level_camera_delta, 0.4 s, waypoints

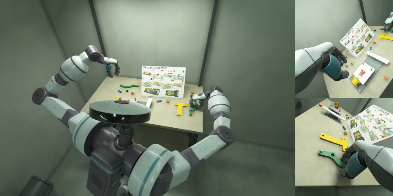R 379 1054 1024, -1 100 0, -83 -1 56, 32, tips 22 32 153, 33 84 154, 9 84 154. L -305 692 1070, 0 100 0, -58 0 -81, 31, tips 22 -32 154, 34 -83 155, 9 -84 155. Base. Camera 1075, -4 67 74, 100 6 0

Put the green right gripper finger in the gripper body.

R500503500500500500489t500506500i500494500m500495501 L501500501t500501500m500499500
